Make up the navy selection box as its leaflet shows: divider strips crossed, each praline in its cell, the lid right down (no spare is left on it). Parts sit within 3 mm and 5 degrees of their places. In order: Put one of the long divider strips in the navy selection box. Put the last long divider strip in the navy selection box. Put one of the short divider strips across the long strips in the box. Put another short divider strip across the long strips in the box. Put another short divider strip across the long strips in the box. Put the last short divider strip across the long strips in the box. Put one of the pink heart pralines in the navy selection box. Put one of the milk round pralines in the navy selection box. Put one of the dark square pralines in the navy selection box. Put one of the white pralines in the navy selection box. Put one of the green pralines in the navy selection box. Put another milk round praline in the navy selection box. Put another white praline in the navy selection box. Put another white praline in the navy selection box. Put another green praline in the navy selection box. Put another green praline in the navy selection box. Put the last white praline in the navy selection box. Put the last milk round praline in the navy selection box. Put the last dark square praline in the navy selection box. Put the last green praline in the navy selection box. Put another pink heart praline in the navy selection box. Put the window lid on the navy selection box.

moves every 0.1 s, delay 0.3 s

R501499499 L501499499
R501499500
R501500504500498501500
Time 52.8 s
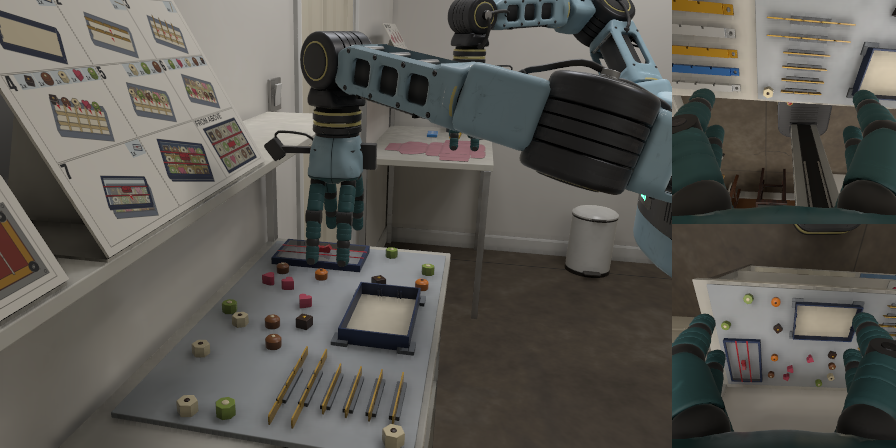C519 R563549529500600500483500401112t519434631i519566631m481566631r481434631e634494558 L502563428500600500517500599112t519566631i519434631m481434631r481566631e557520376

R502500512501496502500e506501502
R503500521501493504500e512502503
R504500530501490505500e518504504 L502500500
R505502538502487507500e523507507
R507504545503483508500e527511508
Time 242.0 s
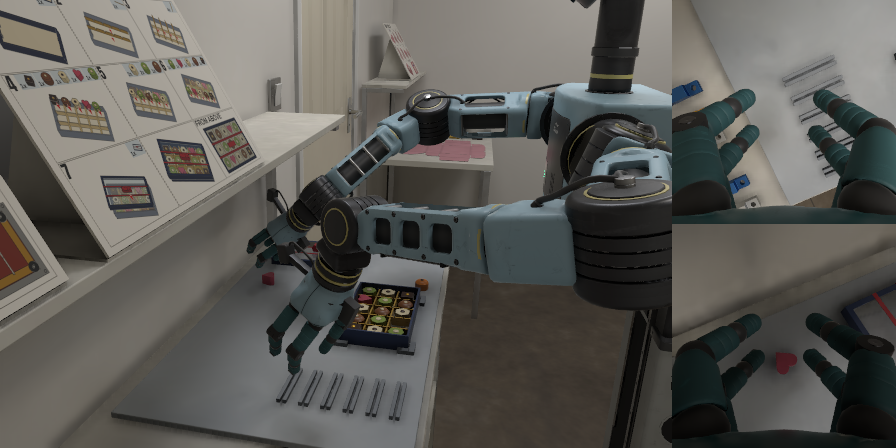C519 R464615545442569543559500581032t519475630i519524631m481524631r481476630e552544561 L491604429467591527562499579048t519532631i519468631m481468631r481532631e563540362

R502500500499478497500i500505501
R501499500499478497500t500499500
R502499500499478497500m500501500
R502500500499478497500
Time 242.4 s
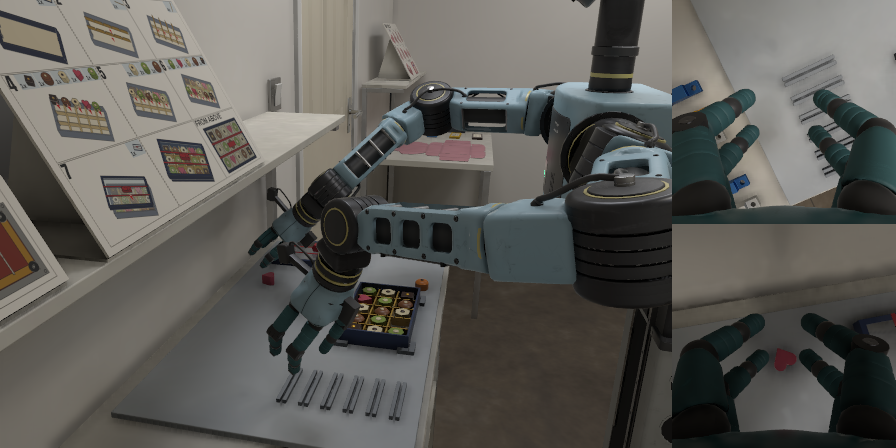C519 R464615544435572525536500593031t519476631i519523631m481523631r481477631e555540569 L491604429467591527562499579048t519532631i519468631m481468631r481532631e563539362

R502501500499479497500
R502501500499480497500
R502502500499482497500
R501506500500486498500
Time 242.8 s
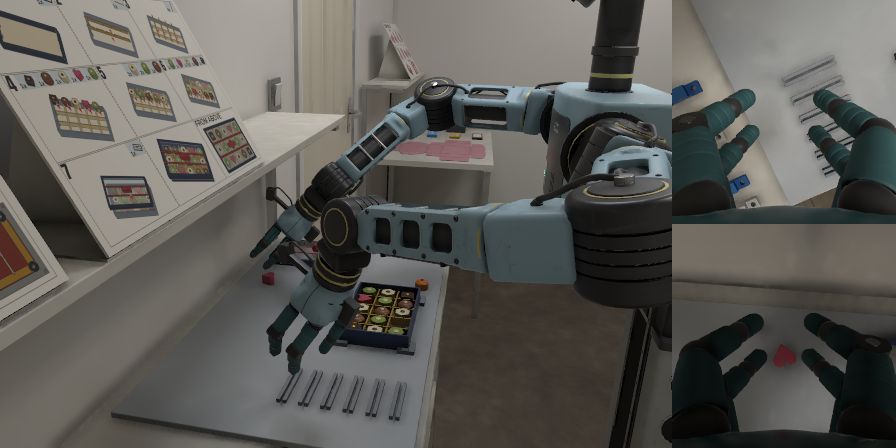C519 R464615544434574508511499599033t519475631i519525631m481525631r481476631e558538575 L491604429467591527562499579048t519532631i519468631m481468631r481532631e563539362

R501510501500491499500
R502513500500495499500e500512500
R502514500e501515500
R502514500
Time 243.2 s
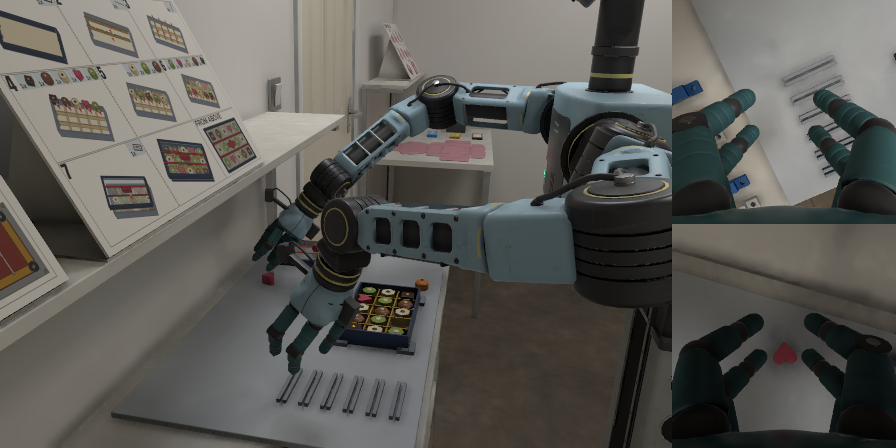C519 R464617543436577495491500600033t519475631i519525631m481525631r481476631e560538577 L491604429467591527562499579048t519532631i519468631m481468631r481532631e563539362

R501513501
hold
R501504501
hold
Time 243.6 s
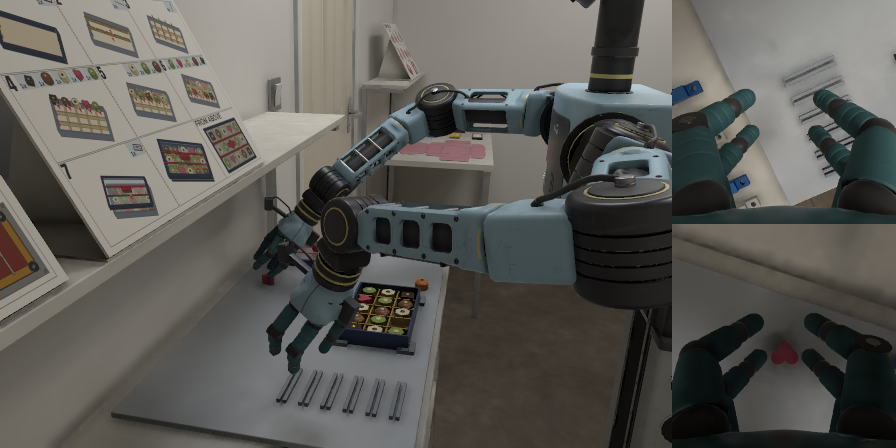C519 R464622543437577493488500599033t519475631i519525631m481525631r481476631e560542577 L490604429467591527562499579048t519532631i519468631m481468631r481532631e563540362

R502500500
hold
Rt500505500i500495500m500495500r500505500
hold
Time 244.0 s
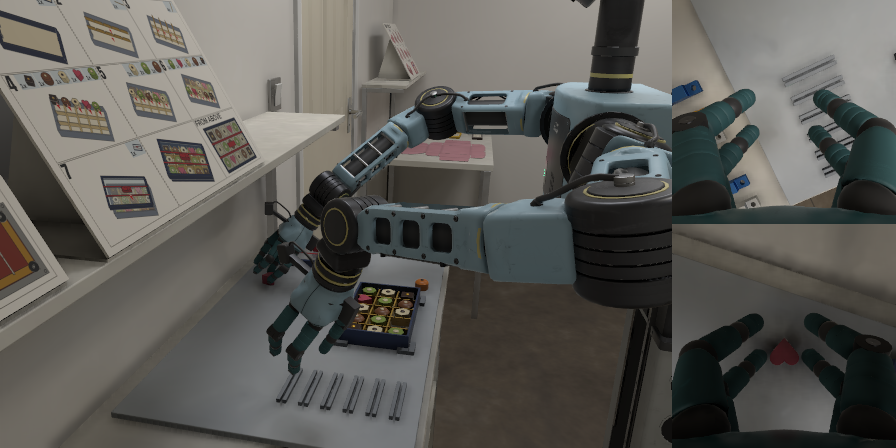C519 R464624543437577492488500599033t519475631i519525631m481525631r481476631e559543577 L491604429467591526562499579048t519532631i519468631m481468631r481532631e563539362

R502500501t500502500i500498500m500498500r500502500
Rt500505498i500491497m500491497r500509497
R502499501t500510496i500484494m500482494r500517494
R501492501t500512495i500481492m500479492r500520492
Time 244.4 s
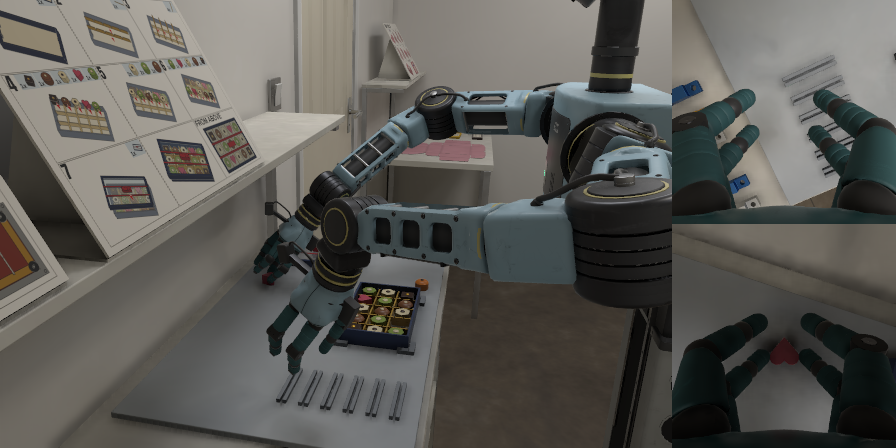C519 R464624543437577493488500599025t519479631i519521631m481522631r481479631e559543577 L491604429467591526562499579048t519532631i519468631m481468631r481532631e563539362

R502483500t500508497i500487495m500481493r500518493
R505471497500502501500t500493503i500510504m500499500r500501500
R511464492500504500500
R523472483500511500500t500492504r500501501
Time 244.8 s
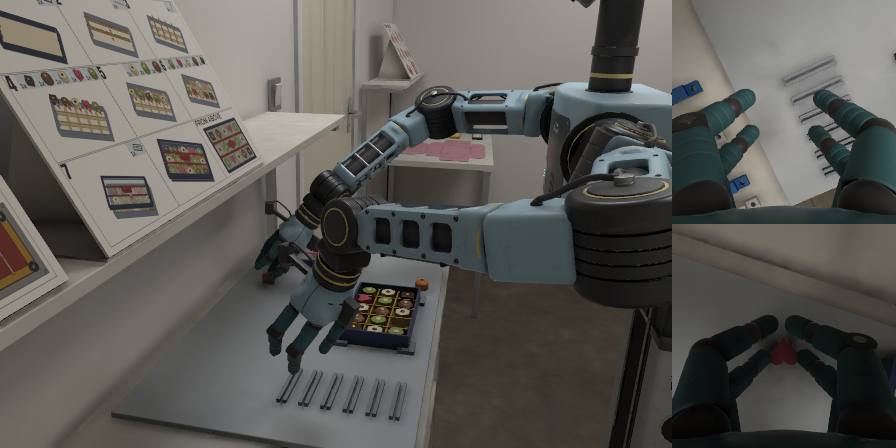C519 R464622543437577493488500599000t519490627i519506626m481519631r481480631e559543577 L490604429467591526562499579048t519532631i519468631m481468631r481532631e563539362

R534484473500517500500i500507502m500498500
R538495469500522500500i500503501r500503500
R537498470500524500500m500497500r500504500e490498485
R534499473500525500500
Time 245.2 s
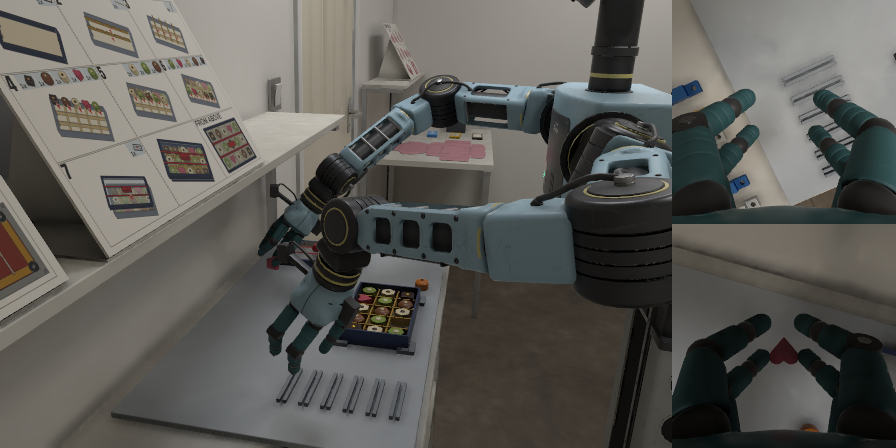C519 R469613540436577497496500600019t519481631i519517630m481521631r481479632e561537580 L491604429467591527562499579048t519532631i519468631m481468631r481532631e563539362

R531499476500525500500r500504499
R528499478500524500500m500496499
R526500480500524500500r500505498
R524501482500524500500m500495499
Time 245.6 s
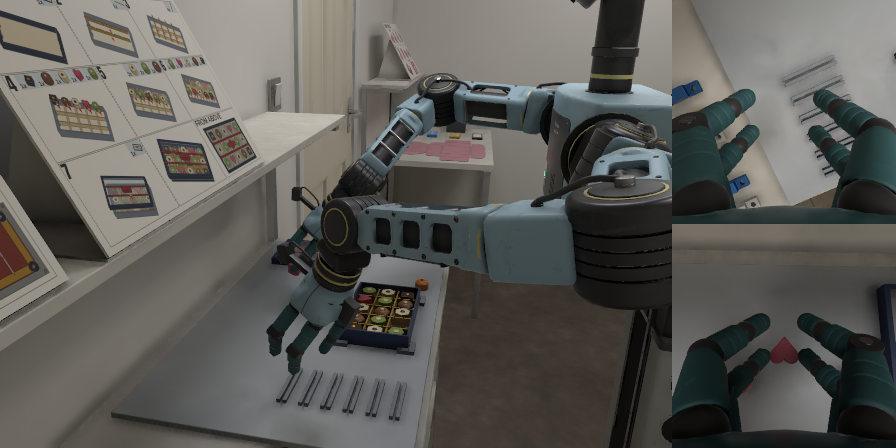C519 R481612530438577515523500597022t519481631i519519631m481521632r481479632e559536577 L490604429467591526562499579048t519532631i519468631m481468631r481532631e563540362

R522500484500525500500m500495498
R521500485501525500500m500494498
R520500486501525500500r500505498
R519500487501524500500
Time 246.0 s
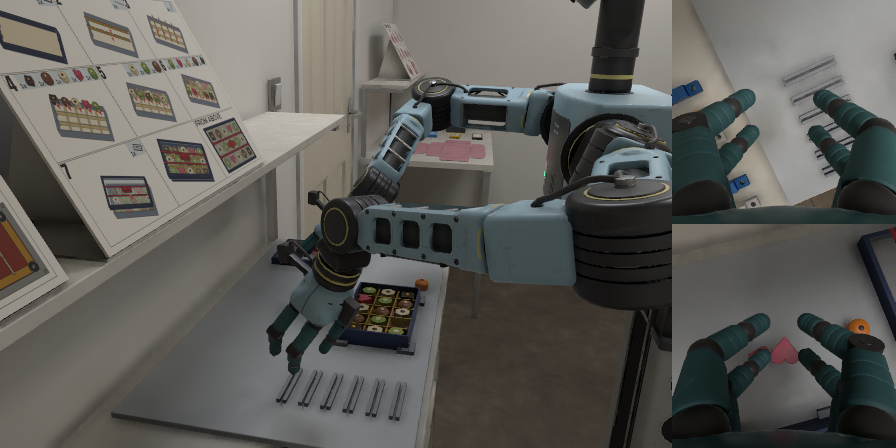C519 R489612524444577531549501587022t519481631i519519631m481521632r481480632e555538569 L490604429467591526562499579048t519532631i519468631m481468631r481532631e563540362

R518500488500524500500m500494498r500506498
R518500488500524500500
R517500489500524500500
R516499489500524500500m500493498
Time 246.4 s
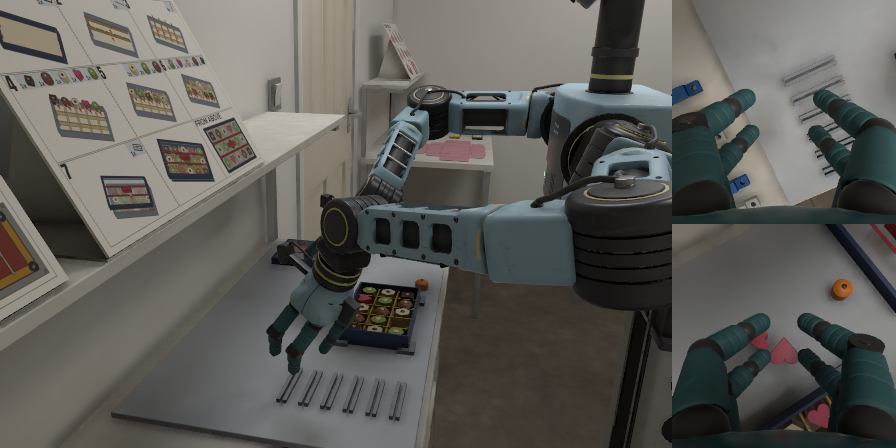C519 R496612519455576547572500569022t519481631i519519631m481521631r481480631e551541559 L490604429467591526562499579048t519532631i519468631m481468631r481532631e563540362

R515499490500524500500r500507498
R515500490500524500500e497503473
R515500490500524500500e498497473
R515499490500524500500m500492498e498495472
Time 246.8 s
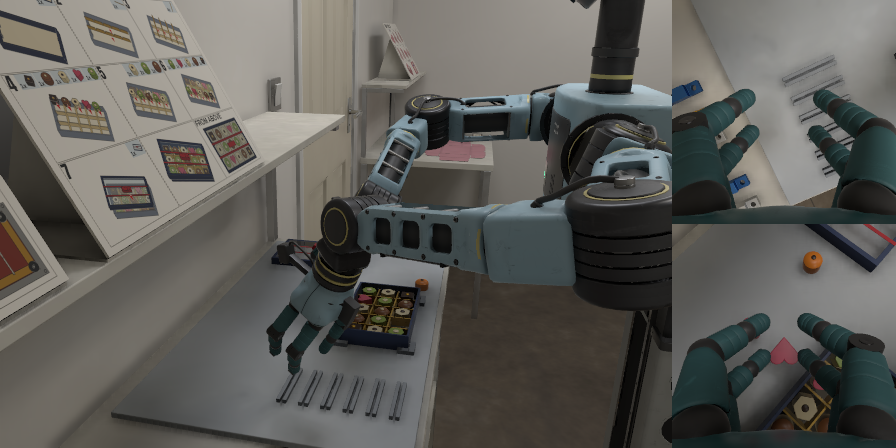C519 R501612516470576557589500546022t519481631i519519631m481520631r481480631e549544551 L490604429467591526562499579048t519532631i519468631m481468631r481532631e563540362

R514499490500524500500r500508498e500497475
R514499491500524500500
R513499491500524500500
R513499491500524500500m500492498
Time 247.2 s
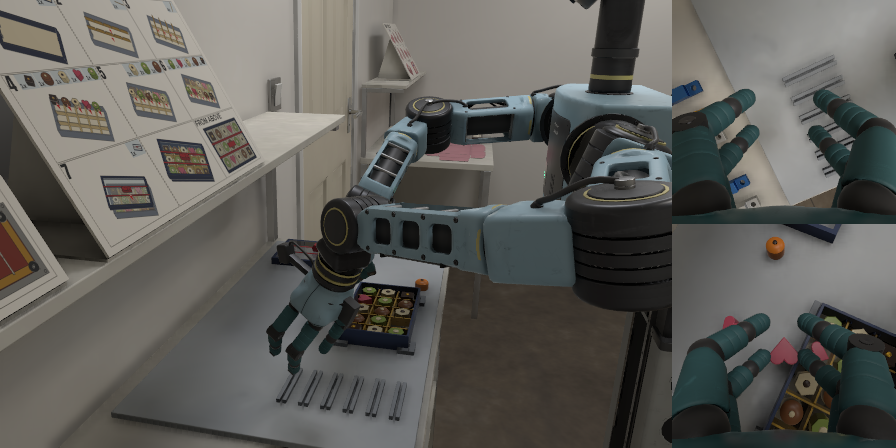C519 R507612512488577563598500518022t519481631i519519631m481520631r481480631e549545542 L490604429467591526562499579048t519532631i519468631m481468631r481532631e563540362

R513500492500524500500
R513500492500523500500m500491498r500509498
R513500492500523500500e502504483
R513499492500523500500e502502484
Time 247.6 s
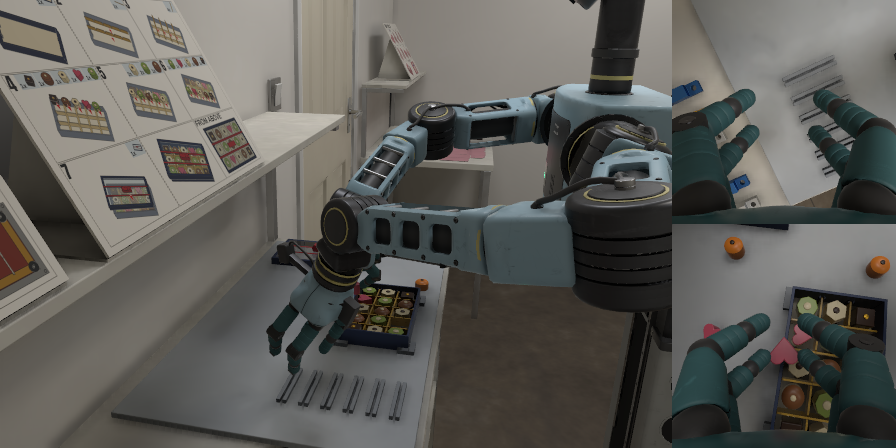C519 R511612509507576564599500489022t519481631i519519631m481520631r481480631e549546535 L490604429467591526562499579048t519532631i519468631m481468631r481532631e563540362

R513499492500524500500m500491497r500509497
R513499492500524500500
R512500492500524500500m500490497r500510497
R512500492500524500500
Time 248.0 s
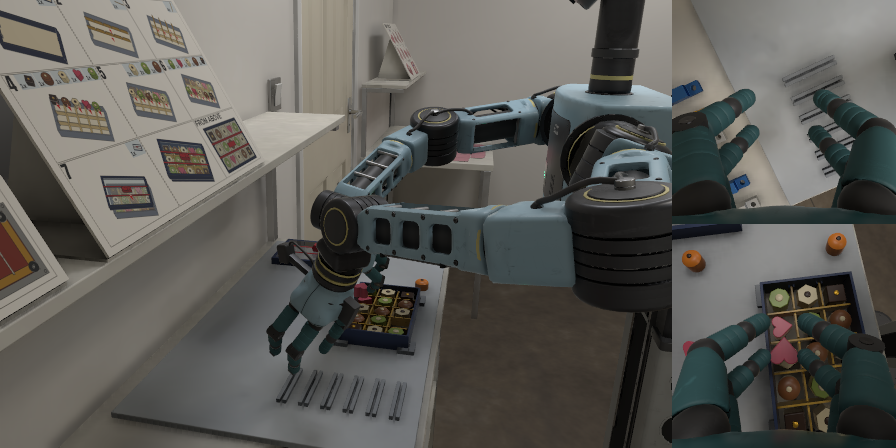C519 R515612506524576560593500462022t519481631i519519631m481520632r481480632e550548530 L490604429467591526562499579048t519532631i519468631m481468631r481532631e563540362

R512500492500524500500
R512499492500524500500
R511499493500524500500e501501501
R512499492500524500500m500490496
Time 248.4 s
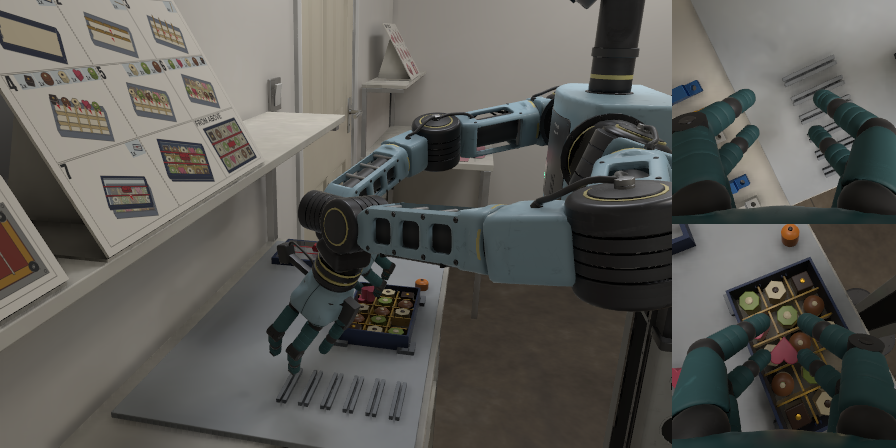C519 R520612502540576551578500438022t519481631i519519631m481520631r481480631e550550527 L490604429467591526562499579048t519532631i519468631m481468631r481532631e563540362

R511499493500524500500r500511496
R511499492499524500500m500489496
R511499493499524500500
R512500492499524500500
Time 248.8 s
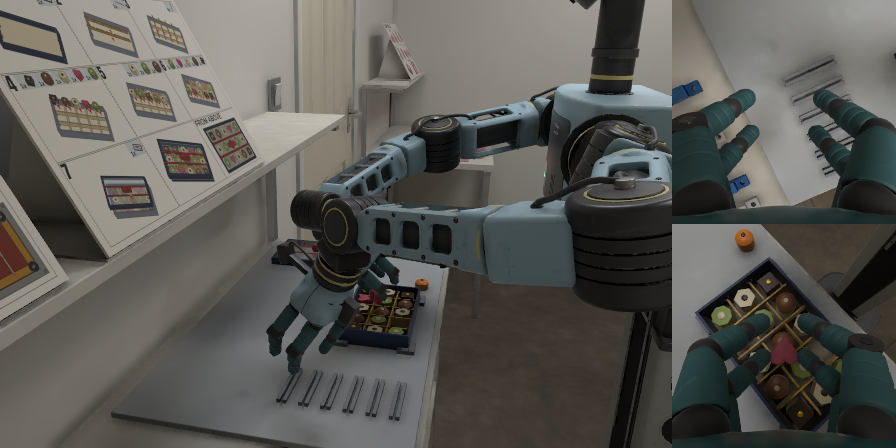C519 R523612499553576538557501418022t519481631i519519631m481520631r481480631e550551527 L490604429467591527562499579048t519532631i519468631m481468631r481532631e563540362

R511500493500524500500
R511499493500524500500
R510499493500524500500
R511499492499524500500
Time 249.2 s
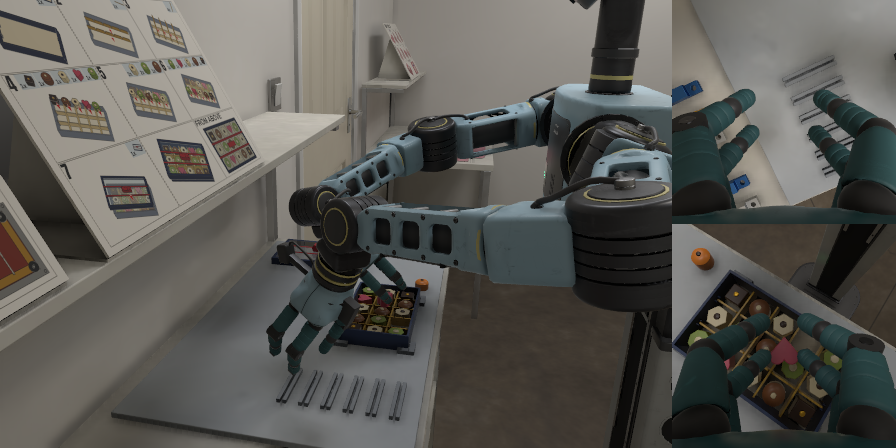C519 R527612495561576521532500405022t519481631i519519631m481520631r481480631e550552533 L490604429467591527562499579048t519532631i519468631m481468631r481532631e563540362

R511499493499524499500m500488497r500511497
R510500493499523499500
R509502494500521499500
R507506495500516500500m500488496r500512496
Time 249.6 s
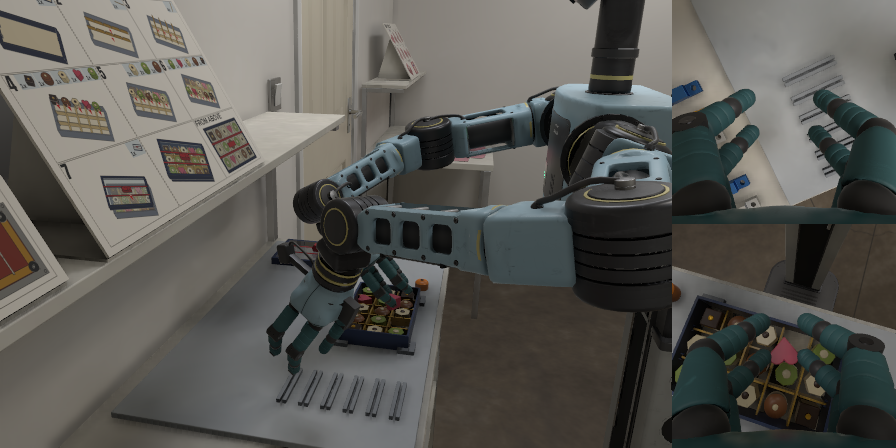C519 R530612492564577503504501400022t519481631i519519631m481520631r481480631e550554541 L490604429467591527562499579048t519532631i519468631m481468631r481532631e563540362

R505509497500511500500m500488496
R503508499
hold
Rr500513496
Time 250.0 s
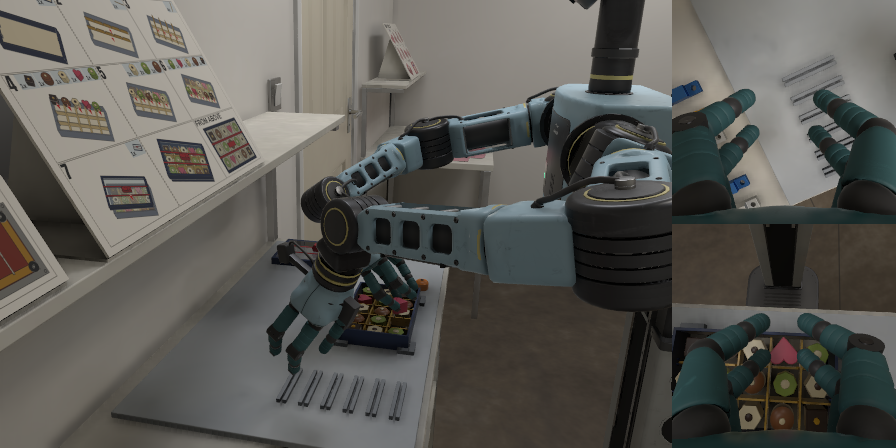C519 R533613489564576488481501402022t519481631i519519631m481520631r481480631e551555549 L491604429467591527562499579048t519532631i519468631m481468631r481532631e563540362

Rm500487496
hold
R501500501
R501504501499501500500
R501509501m500487495
R501513501r500514496
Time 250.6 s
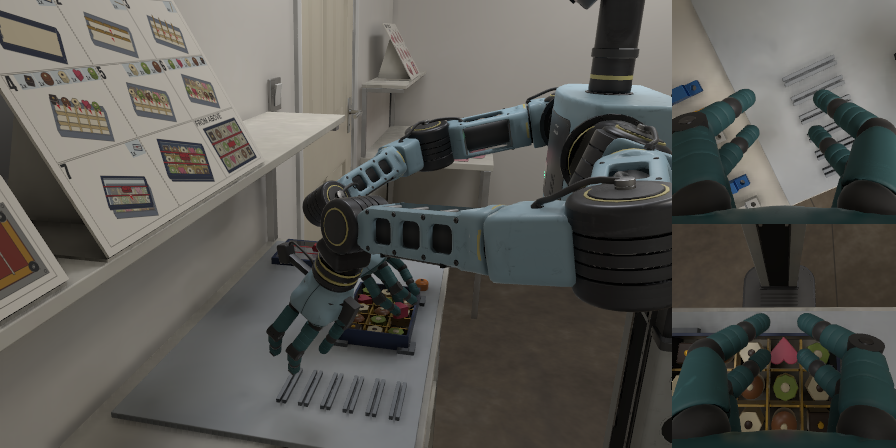C519 R533615489563576486478501402022t519481631i519519631m481520631r481480631e551557550 L491604429467591527562499579048t519532631i519468631m481468631r481532631e563540362

R501512501
R502508500
Rr500514495
hold
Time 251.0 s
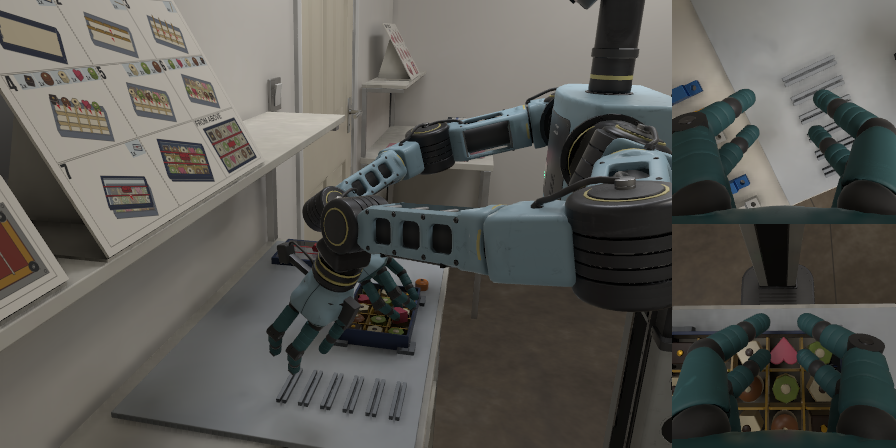C519 R533618489563576485477500403022t519481631i519519631m481519631r481480631e551558550 L490604429467591526562499579048t519532631i519468631m481468631r481532631e563540362

R501500501
Rr500514495
Rt500494500i500506500m500492496r500509496
R501498501t500487500i500513500m500501498r500499497
R501496501m500503498r500497498
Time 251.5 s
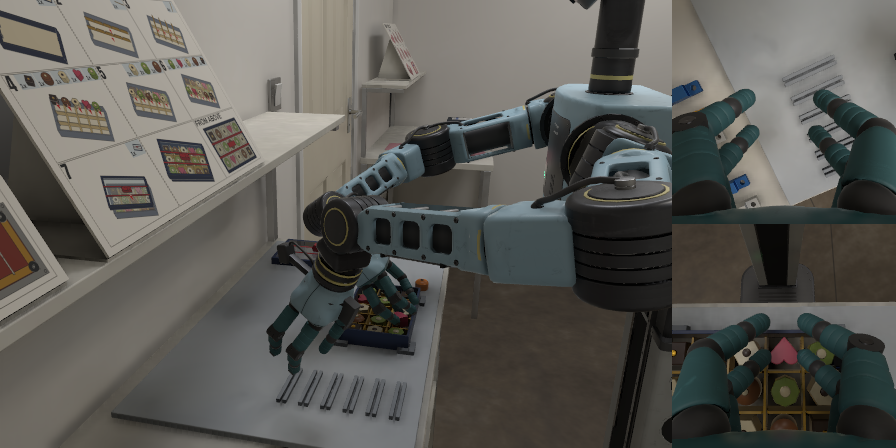C519 R533620489563576485477500403022t519481631i519519631m481520631r481480631e552559549 L491604429467591527562499579048t519532631i519468631m481468631r481532631e563540362

R501492501m500505498r500495498
R501490500m500506500r500494500
R501491500m500508501r500492501
Rm500507502r500492502
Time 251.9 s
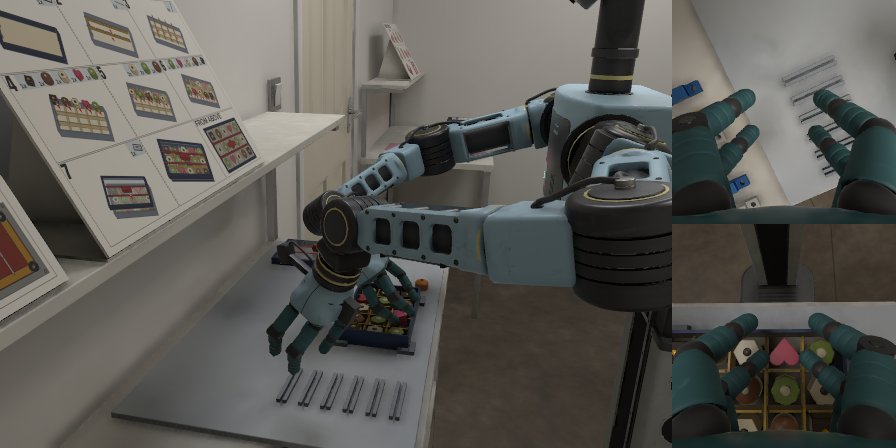C519 R533619489563576485477500403044t519469631i519530631m481522630r481478629e552559549 L490604429467591527562499579048t519532631i519468631m481468631r481532631e563540362

R502498501
Rm500503501
hold
R501499501t500506500i500494500m500494500r500506500
